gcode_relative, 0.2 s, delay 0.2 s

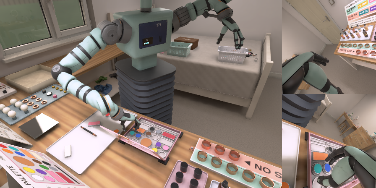R 302 -299 54, 1 0 -100, 30 95 0, 39, tips 12 13 104, 20 65 105, 5 66 105. L 418 177 411, 0 0 -100, -100 0 0, 81, tips 13 10 103, 18 -89 104, 3 -90 105. Base. Camera 863 -554 642, -73 43 -53, 53 85 -4

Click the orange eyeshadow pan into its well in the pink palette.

T1 G91 G1 X-16.1 Y-13.8 Z-0.8 A0.1 B0.3 C7.5 S39.8
